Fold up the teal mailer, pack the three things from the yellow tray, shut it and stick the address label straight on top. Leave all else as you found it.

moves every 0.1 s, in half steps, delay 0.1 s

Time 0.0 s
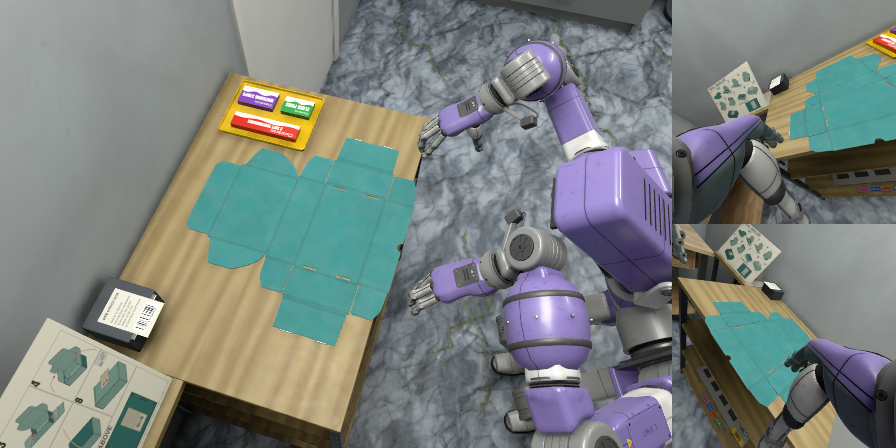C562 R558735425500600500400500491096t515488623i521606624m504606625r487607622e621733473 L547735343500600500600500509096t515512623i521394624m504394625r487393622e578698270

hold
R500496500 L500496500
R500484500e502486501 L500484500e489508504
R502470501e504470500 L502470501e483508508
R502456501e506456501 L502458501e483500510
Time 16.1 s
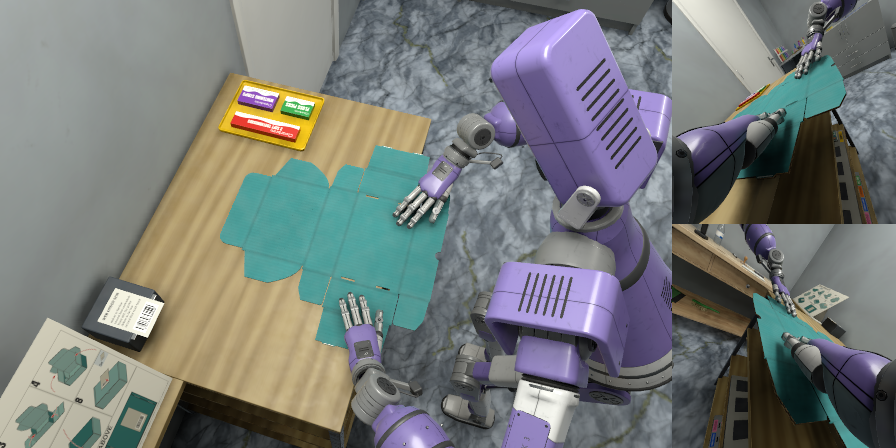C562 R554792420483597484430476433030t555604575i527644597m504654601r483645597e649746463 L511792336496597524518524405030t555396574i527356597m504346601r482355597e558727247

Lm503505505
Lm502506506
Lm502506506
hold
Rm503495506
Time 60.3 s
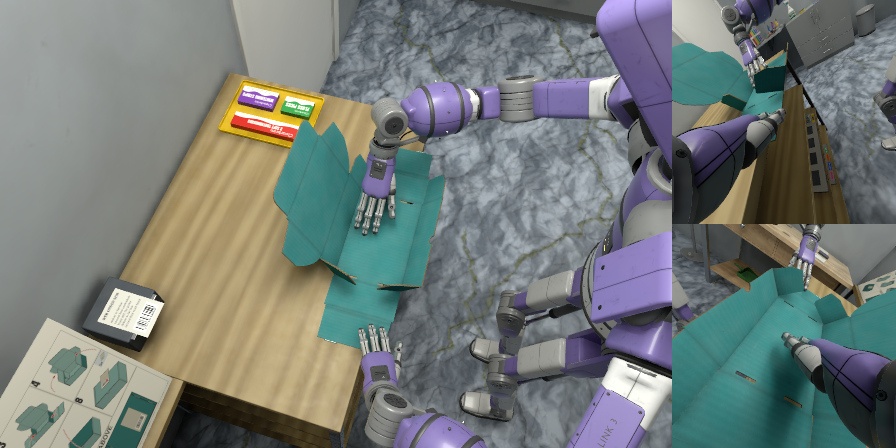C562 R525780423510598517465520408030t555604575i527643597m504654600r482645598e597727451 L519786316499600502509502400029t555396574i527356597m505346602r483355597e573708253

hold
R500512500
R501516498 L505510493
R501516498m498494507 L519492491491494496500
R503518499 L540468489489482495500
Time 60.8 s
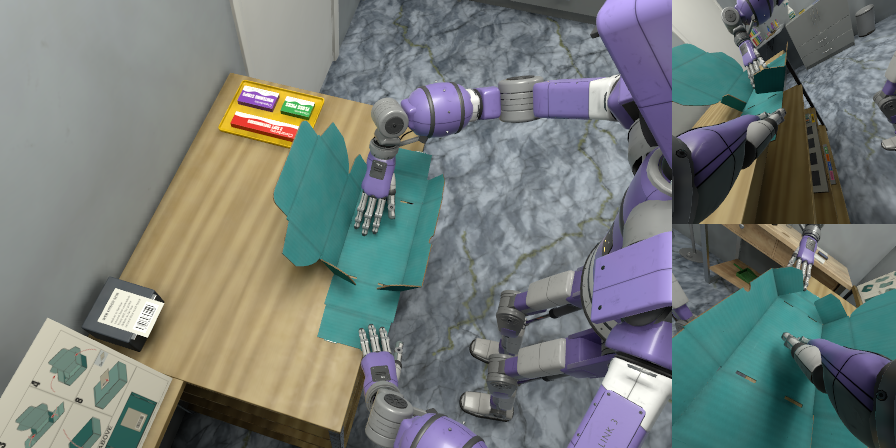C562 R525781423510598516465519408030t555604575i527643597m504655600r482645598e597727451 L520785315500600501510501401028t555396574i527356597m505348604r483355597e574706252

L561464486488476497500m502511510
R504518500 L573474482490476498500m501505504
Rm497492509 L579490480493476497500m499494495
R502518501m497492510 L579500480493476497500m498491492
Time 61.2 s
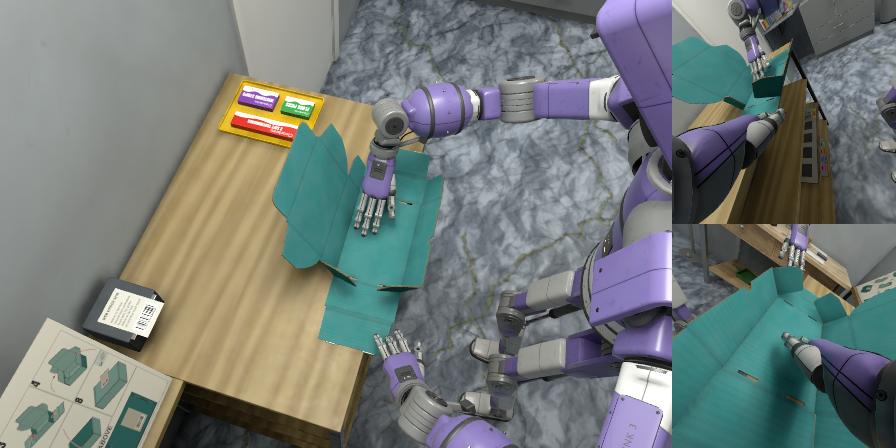C562 R525781423509598516465518408031t555604575i527643597m504656599r482645597e597727451 L535779311501600494528494404024t555396574i527356597m506357612r483355597e580691244

R502520501m497491510 L560528487496480498500m498491491
Rm498491510r500501499 L540556494500486500500m499494493
R503520499 L517576501503488499500
R504520500m498490511r500501499 L498578504503490499500
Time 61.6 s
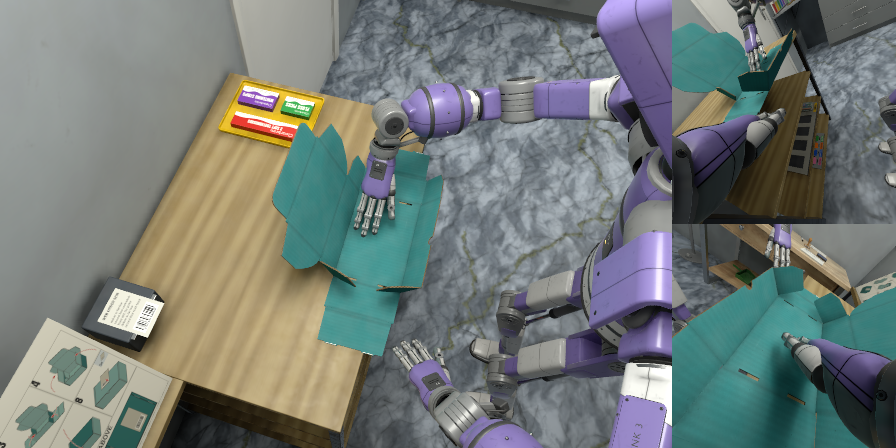C562 R524782423509598515465517408031t555604575i527643597m504657597r482646596e597727451 L544791310503600494540494408029t555396574i527356597m505347602r483355597e582691244

R504520500m498488513r500499501 L478556510
R504520502m498487514 L462532512
R504522502m498486515r501498502 L451510516499500502500
Rm498486515r500499501 L451504516
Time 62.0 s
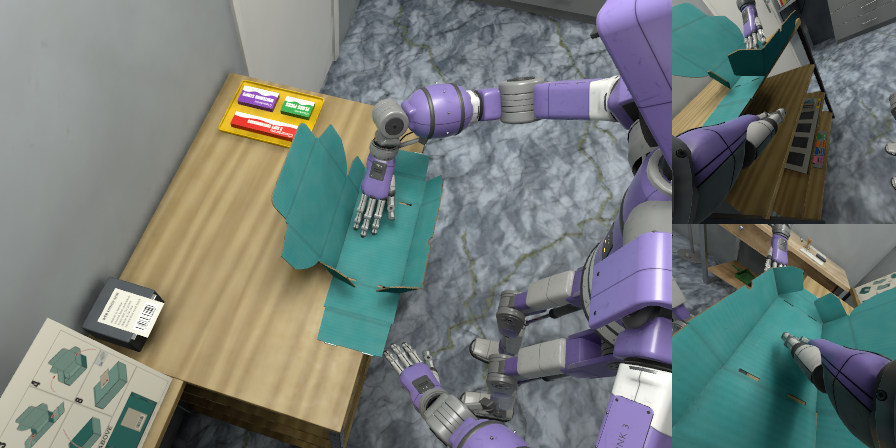C562 R524782423509599515465517408031t555604575i527643597m505657597r482646597e597727451 L538797312503600495541494409029t555396574i527356597m505347602r483355597e581701247

Rm497485516r500499500 L465500511
Rm497484517r500499501
R507522503m497483517
hold
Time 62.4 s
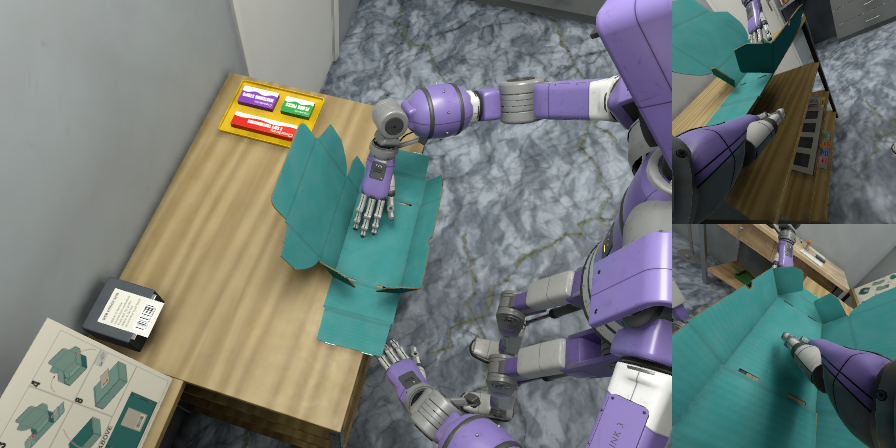C562 R524782423508599514465516408031t555604575i527643597m504656598r482645597e597728451 L534797314502600494541494409029t555396574i527356597m505347602r483355597e579704248

Rm498483517
Rm498482518
Rm498481519
Rm498480519 L498500499
Rm498479519
hold
Rm499479519
Rm499479519
Rm499478519 L497492501
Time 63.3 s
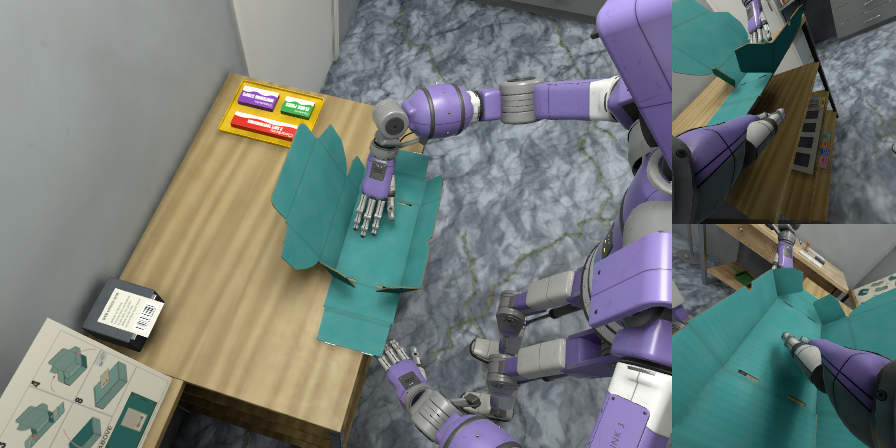C562 R524782422508599513465515408030t555604575i527643597m504655600r482645598e597728451 L534797313502600494541494409029t555396574i527356597m505347602r483355597e579704248

Rm499478520 L494470499
L489450500502502501500
Rm499477520 L488442501504502502500
L490442507504504500500
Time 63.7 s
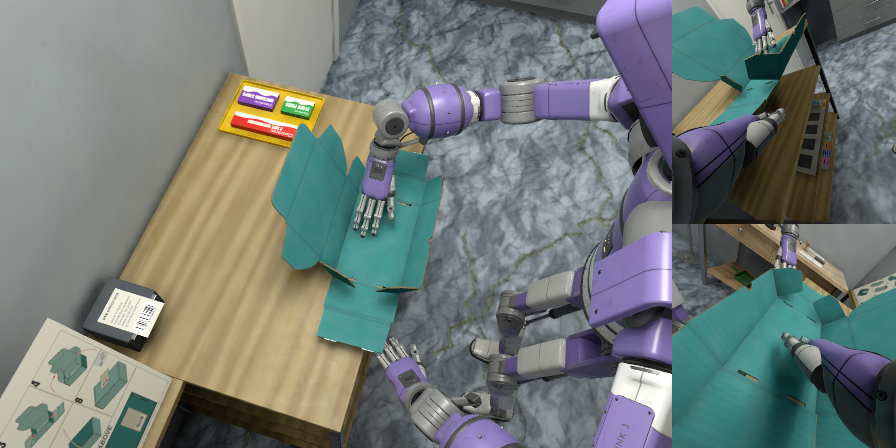C562 R524782422508599513465515408030t555604575i527643597m504655600r482645598e597728451 L532787313501600496540496409029t555396574i527356597m505347602r483355597e579698246

L491442511504506500500
Rm499476521 L490442517504510502500m499500500
L490448528502512501500m498499500
L489454539503512499500m498499499
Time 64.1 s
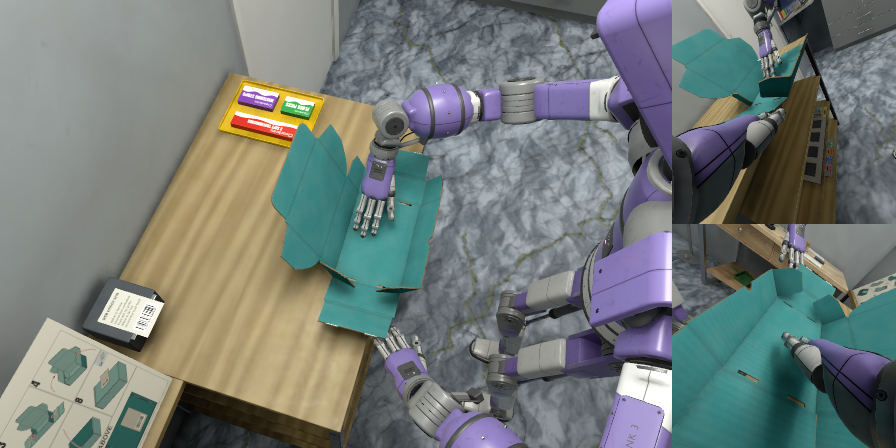C562 R524782422508599513465515408030t555604575i527643597m504654601r482645598e597728451 L531777316501600497534497406028t555396574i527356597m506348603r483355597e579693245

Rm499476521 L490464548503514499500m498499498
Rm499475521 L487474553500518500500
L478486556500526500500m500501500
L472494558500530500500i499497497m501501500e457554542
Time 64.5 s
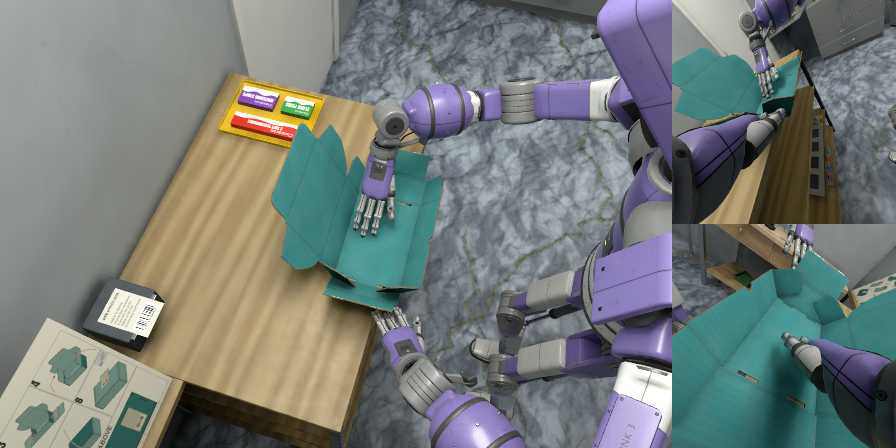C562 R524782422508599513465515408030t555604575i527643597m504654601r482645598e597728451 L528771327500600498518498402026t555396574i527358599m504351608r483355597e575699249

L471502560501532498500i500497496m501497495e455552548
Rm499475521 L474506559496530498500
L474508554494526499500
L477510547491520500500i497500500
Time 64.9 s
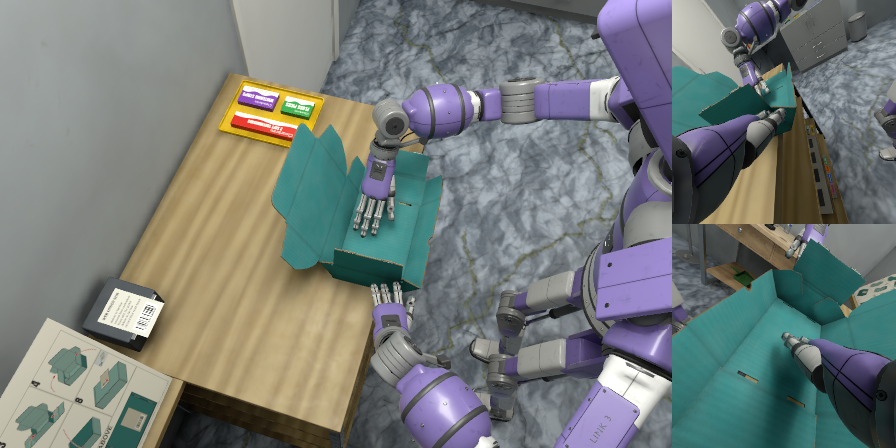C562 R524781422508599513465515408030t555604575i527643597m504654601r482645598e597728451 L524771337500600497499497400029t555396574i531354593m505350606r483355597e566709259

Rm500474521 L485510539491514500500i496500500
L494508519491506500500i496502504m499495494
L498496479491496500500i499502504m498494493
L502486442492490499500i500503503m498494492
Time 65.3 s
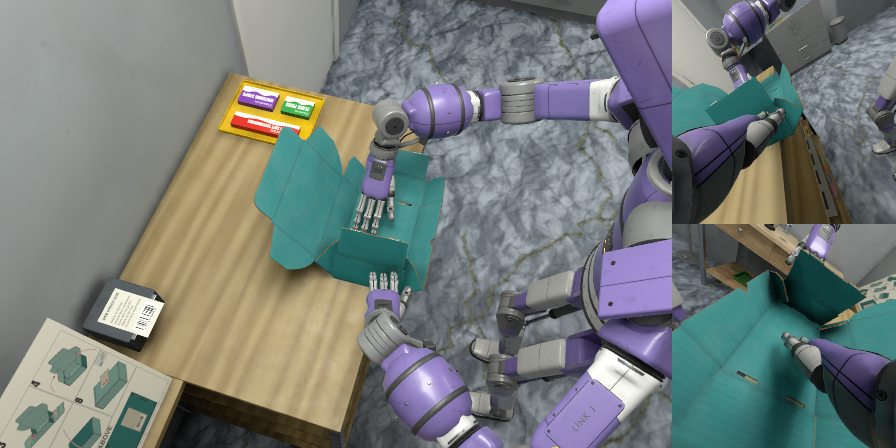C562 R524782422508599513465515408029t555604575i527643597m505654602r482645598e597728451 L522770338499600493495493400028t555396574i526355596m505349605r483355597e563711263

L504486421492488499500m498496493
L512488418492488499500m499496494
L523482427494488499500m500499497
L535472437494488499500m501500499
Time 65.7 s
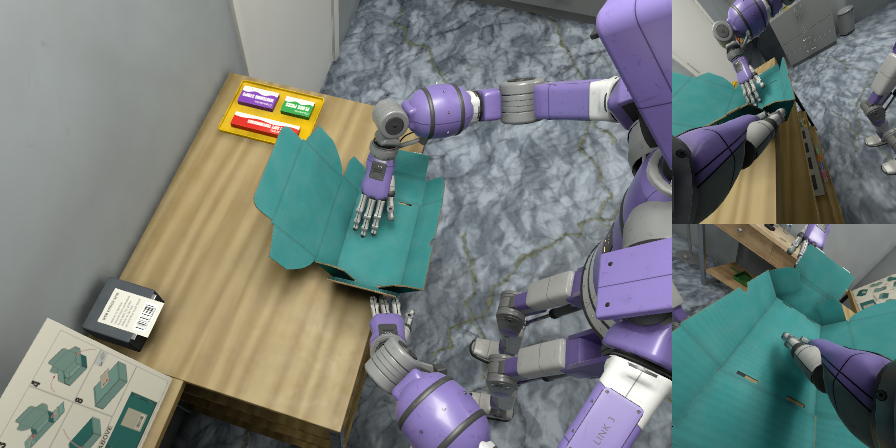C562 R524781422508599513465515408029t555604575i527643597m505653602r482645598e597728451 L526766322501599489503489401028t555396574i526357597m503349605r483355597e570701252

L546462450494488499500m501501500
L554454456494488499500m501501500
L556452462496488498500m500496495
Rm499474521 L547460468496490498500
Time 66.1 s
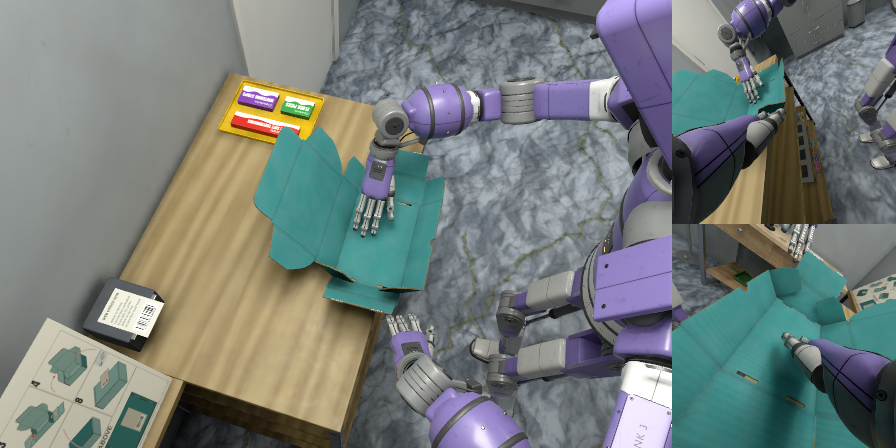C562 R524781422508599513465515408029t555604575i527643597m505653602r482645598e597728451 L537757313502599485512485402026t555396574i526357596m504351608r483355597e579683244

L525480483
hold
hold
L497500501
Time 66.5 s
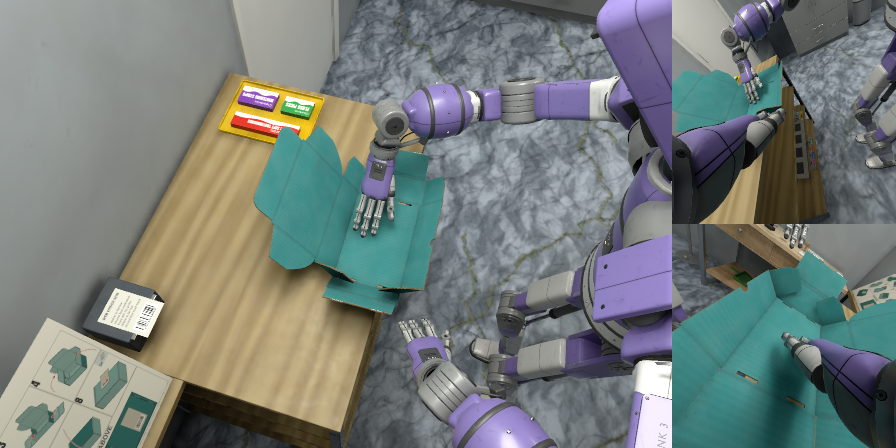C562 R524781422508599513465515408029t555604575i527643597m505653602r482645598e597728451 L539756311502599484513484402027t555396574i526357596m504350606r483355597e582677242

Lt502501501i500500502
Lt516514509i500507509m500498498r500505505
Lt523541526i499519519m501512509r501538522
Lt506570542i498528522m502530517r505585511
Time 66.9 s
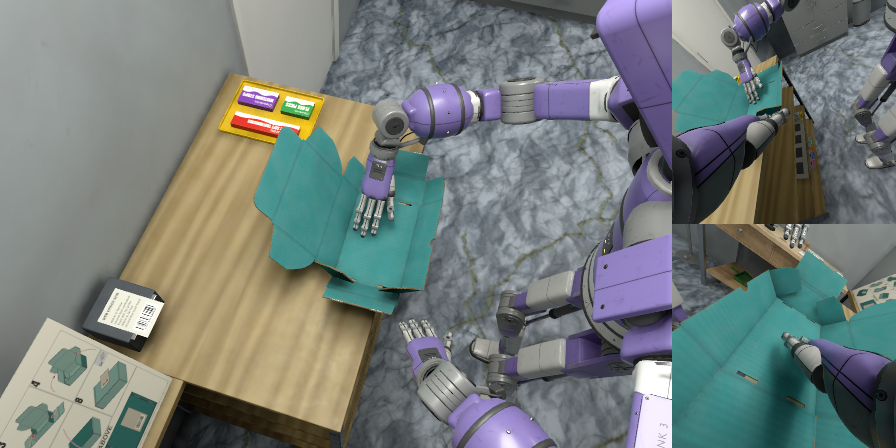C562 R524781422508599513465515408029t555604575i527643597m504653602r482645598e597728451 L539755311502599484513484402037t571411584i526365606m504352609r483367608e582677242

Lt466587542i498527517m502536517r507593468
Lt443575524m501529508r505559448
Lt454542507i499510504r502517461
Lt478522497i500503501
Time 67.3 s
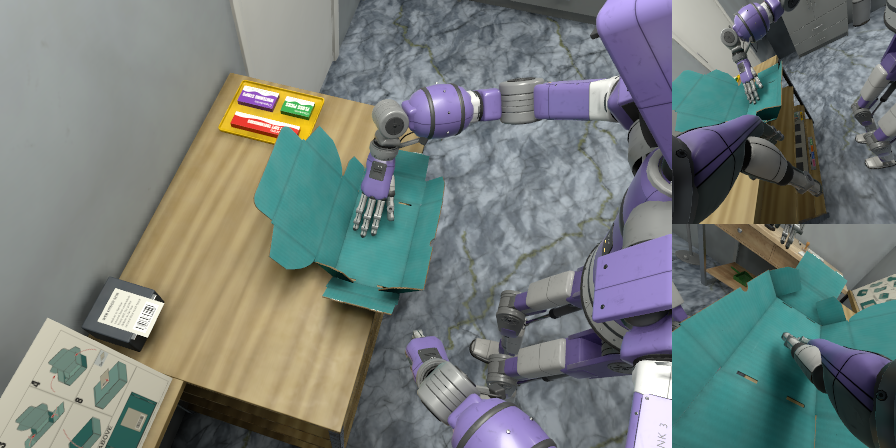C562 R524781422508599513465515408029t555604575i527643597m504653602r482645598e597728451 L539755311502599484513484402095t523505625i524396625m506393625r490460569e582677242

Lt490509497r500500496
L497498516502496501500t494497499i500503500m500505500
L498492554504484502500t496492501i500509500m500511500
Rm499474520 L500488590505474502500t498491501i500509500m500513501
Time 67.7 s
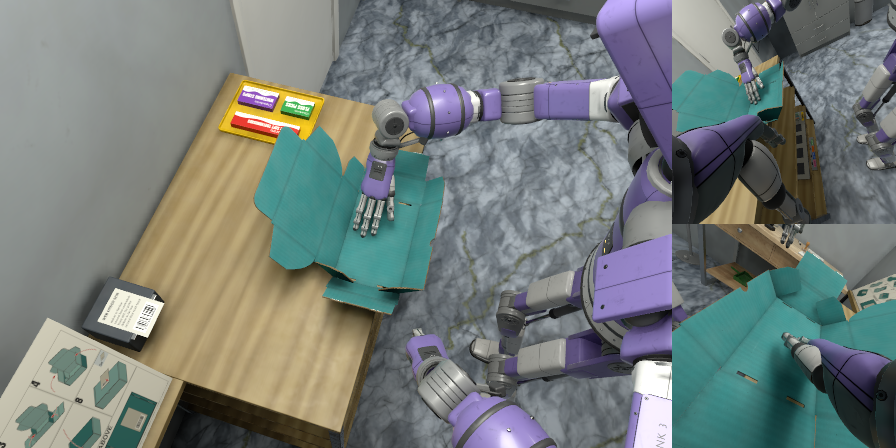C562 R524781422508599513465515408029t555604575i527643597m504653602r482645598e597728451 L539755316502599486517485403089t516505624i523402627m506399625r490460566e581680243

L500484603507468503500i500501500m500501501
L501484606508468501500t500483501i500499501m500505501r500500498
L500484603508468501500t500498500i500501499m500503499r501500500
Rm499474521 L501486601507468503500i500500498e450584554
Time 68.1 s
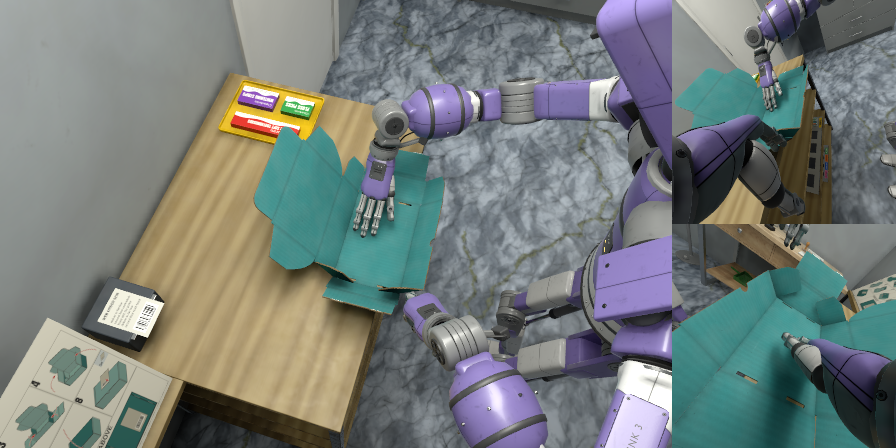C562 R524781422508599513465515408029t555604575i527643597m504653602r482645598e597728451 L540751339503600492541491409072t515495625i523407626m506407625r490460566e572697249

L504486600507468503500t500506499i500499498r500500501
L503490602507468503500i500501499
Rm499474521 L504504600504468502500i500502500
L505516598500468500500
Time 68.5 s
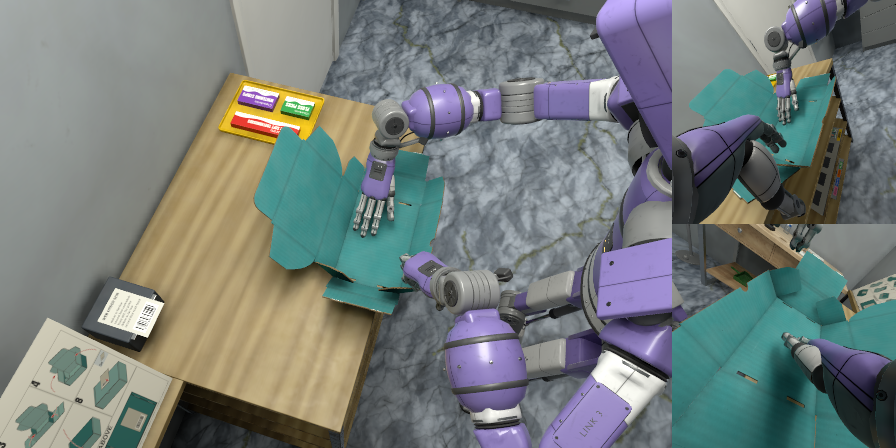C562 R524781422508599513465515408029t555604575i527643597m504653602r482645598e597728451 L540750357503600496559495419076t515499624i523407625m506407625r490460566e562715266

L505526596499468497500
L506536590498470499500
L506552579498474499500
L506572560498480499500
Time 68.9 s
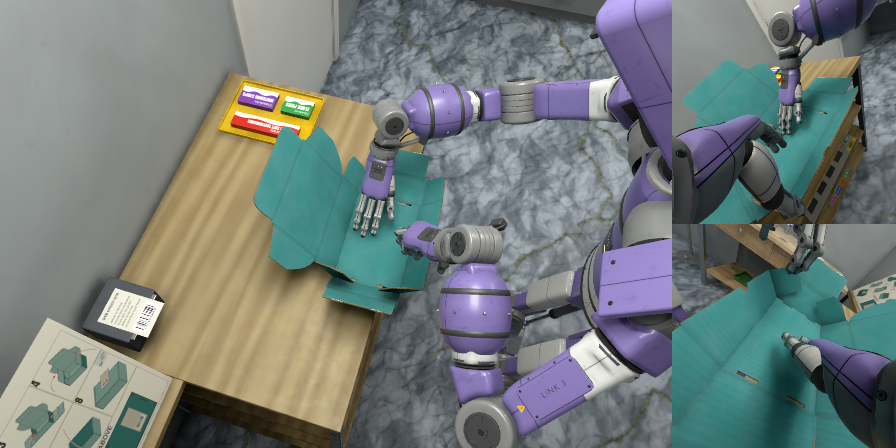C562 R524781422508599513465515408029t555604575i527643597m504653602r482645598e597728451 L542757376505600496574493433076t515499624i523407625m506407625r490460566e558729289

L502594534
L494590513e522520499
L480550506500500500500
L466516507496500494500
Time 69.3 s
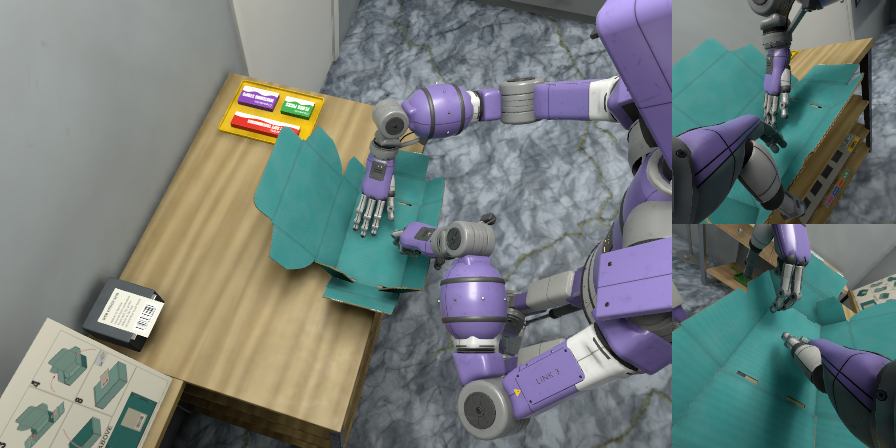C562 R524781422508599513465515408029t555604575i527643597m504653602r482645598e597728451 L541773380506600495578492437076t515499624i523407625m506407625r490460566e561734293

Rm499475521 L462496512489500486500
L465496511483500479500
L465496511482502477500
L465500511484502477500t500498500
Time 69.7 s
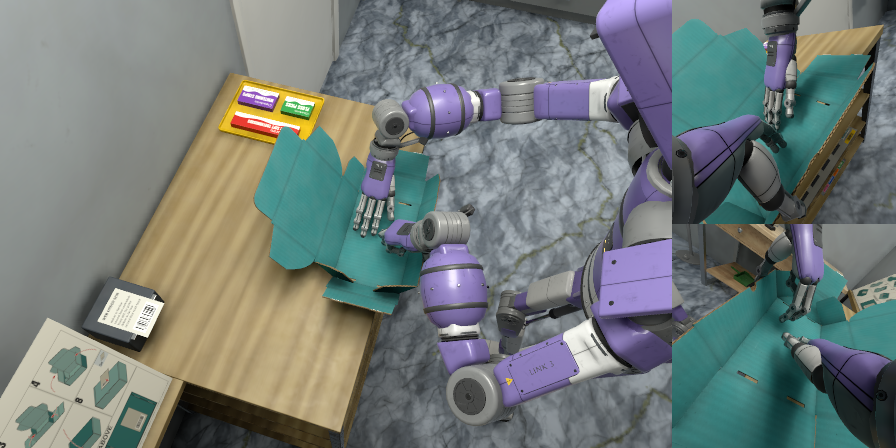C562 R524781422508599513465515408030t555604575i527643597m504654601r482645598e597728451 L535772382518597485575476439078t515501624i523407625m506407625r490460566e555731300

R508526508 L463506510483500479500
L470514509486500483500t499496501
L487524505
Rm499474521 L500528500
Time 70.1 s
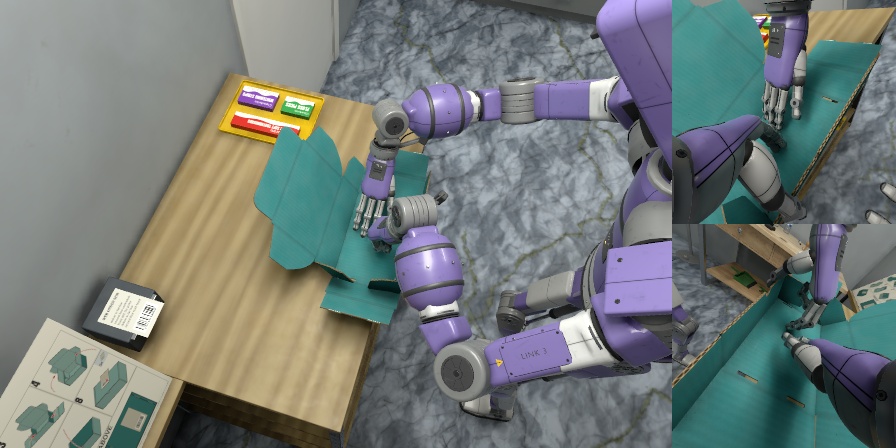C562 R524781422508599513465515408030t555604575i527643597m504654602r482645598e597728451 L530774383530592476571462441079t516502624i523407625m506407625r490460566e552729308

L503522497t499493501
L501512498
L501512498498500499500t499494501
Lt499494501
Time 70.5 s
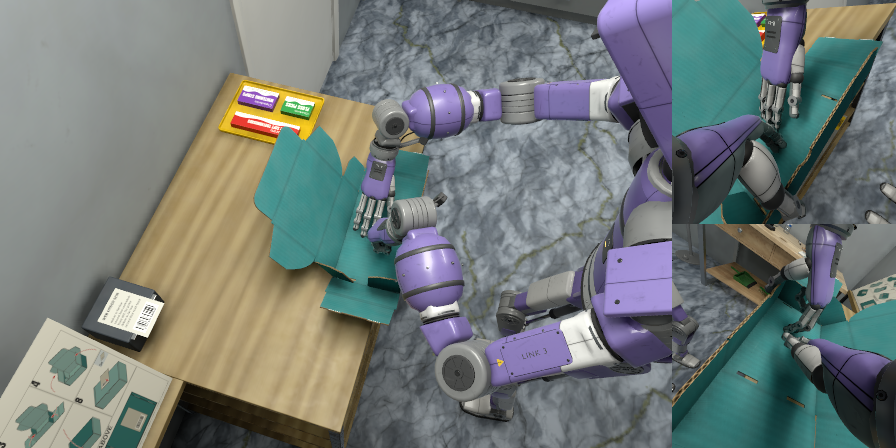C562 R524781422508599513465515408029t555604575i527643597m504653602r482645598e597728451 L530775383529593477572463441077t515500624i523408625m506408625r490460566e552730307

Li501499501m500500501
Rm500474520 L501514498
L499518497
L501520498
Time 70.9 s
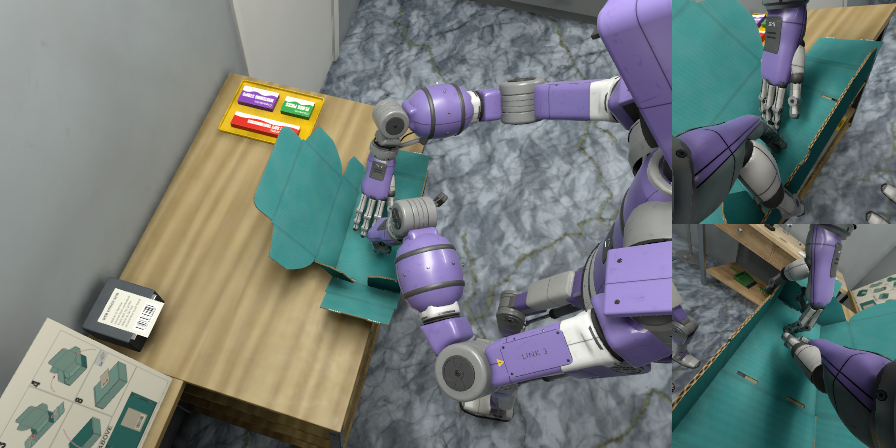C562 R524781422507599513465515408029t555604575i527643597m504653602r482645598e597728451 L530775383528593478572464441075t515499625i523409626m506408626r490460566e552730307

hold
Rm500475520
L502520496i502497499
Li502496499m500498500
R513510519516504489500m500475520 L502522496t500494500
R525478537517510490500 Li502496500m500497500
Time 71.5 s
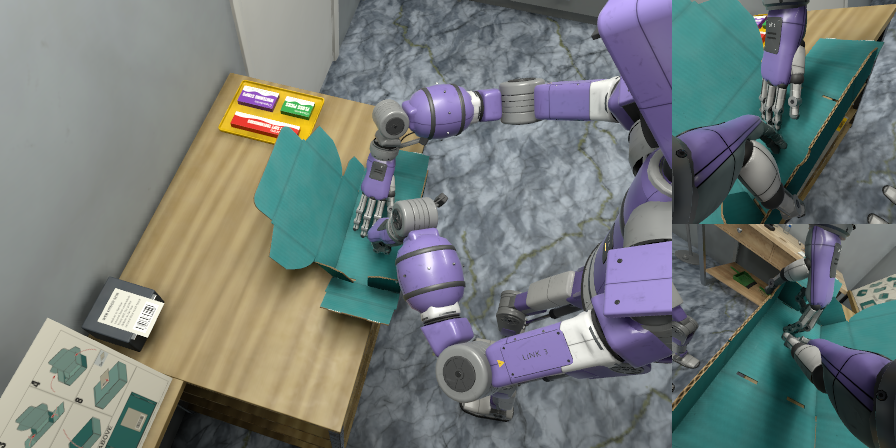C562 R524781422508599513465515408029t555604575i527643597m504653602r482645598e598728451 L530775383528594478573465441075t515500625i523410625m506409625r490460566e553730307

R534456561517516490500m501476519 L502524496i502495500
R540454577514518493500m501478515
R542460582509518495500m501495503 Li502493499m500496500
R544462587505516498500m500516489 Lt499494501m500495500
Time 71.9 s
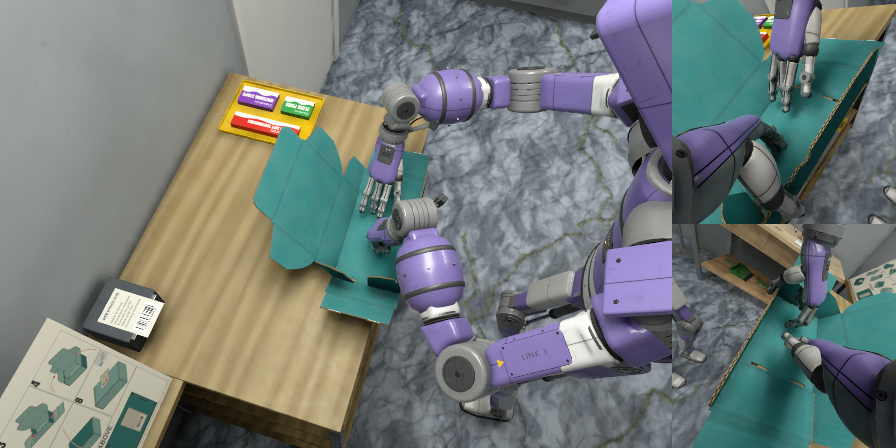C562 R533772437513597519455523414016t555604575i527643597m505626623r482645598e606724461 L530775384527594478573465441074t515499624i524411625m506409625r490460566e553730307

R544468587505516498500m500521485 Li502492499
R544468587503516499500m500516487 L503524497i502491500
R541470584503516499500m500510491 Lt499493501m500495501
R541470586503516499500m500507493
